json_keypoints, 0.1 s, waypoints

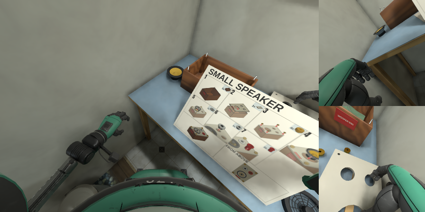R 399 -664 86, -1 0 -100, 90 43 -1, 83, tips 15 -2 124, 24 96 125, 7 96 126, -10 40 66, -21 39 60. L 369 166 -5, 39 -15 -91, -84 35 -41, 46, tips 15 -17 124, 21 -77 125, 4 -77 125, -13 -77 121, -27 -79 109. Base. Head 0 50. Camera 122 -10 528, 56 1 -83, 0 -100 -1
{"right": {"points": [399.9, -663.9, 206.1, 352.6, -686.0, 86.4, 445.3, -641.3, 85.8], "thumb": [15.1, -2.3, 124.3], "index": [23.8, 95.5, 125.1], "middle": [6.7, 95.7, 125.5], "ring": [-9.7, 40.0, 66.5], "little": [-21.4, 38.8, 60.0]}, "left": {"points": [322.7, 183.5, 104.0, 341.5, 177.2, -18.8, 396.6, 154.4, 8.2], "thumb": [15.2, -16.8, 124.2], "index": [21.1, -77.3, 124.9], "middle": [3.9, -77.2, 125.5], "ring": [-12.6, -77.2, 121.5], "little": [-27.3, -79.3, 109.4]}, "base": [0.0, 0.0, 0.000], "head": [-0.002, 0.872]}

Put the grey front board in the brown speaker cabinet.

{"right": {"points": [410.8, -668.4, 177.4, 364.6, -692.9, 57.8, 455.4, -644.9, 57.1], "thumb": [15.1, -2.2, 124.3], "index": [23.8, 95.7, 125.1], "middle": [6.6, 95.9, 125.6], "ring": [-9.7, 40.0, 66.6], "little": [-21.2, 38.8, 60.1]}, "left": {"points": [322.6, 184.5, 102.7, 341.4, 177.9, -20.1, 396.4, 154.2, 7.2], "thumb": [15.2, -16.6, 124.2], "index": [21.2, -78.0, 125.7], "middle": [4.4, -77.6, 125.4], "ring": [-12.6, -77.3, 121.4], "little": [-27.8, -79.0, 109.0]}, "base": [0.4, 0.3, 0.000], "head": [-0.005, 0.865]}
